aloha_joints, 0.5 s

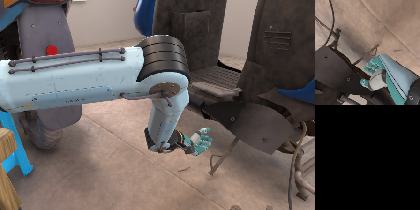R joints 81 79 39 106 -5 -54 133, 796 -593 225, 74 -65 19, 11 -17 -98, 27, tips 15 26 125, 21 68 125, 3 67 125, -12 68 121, -28 70 109. Torso joints 85. Camera -88 -545 744, 90 14 -41, 15 -99 -1
[1.416, 1.381, 0.679, 1.849, -0.092, -0.949, 2.327, 0.28, 0.015, 0.026, 0.125, 0.021, 0.068, 0.125, 0.003, 0.067, 0.125, -0.012, 0.068, 0.121, -0.028, 0.070, 0.109, 0.085]

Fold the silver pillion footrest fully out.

[1.149, 1.043, 0.665, 1.869, 0.632, -0.605, 2.097, 0.35, 0.015, 0.023, 0.125, 0.021, 0.071, 0.125, 0.004, 0.072, 0.126, -0.012, 0.072, 0.122, -0.027, 0.073, 0.109, 0.084]
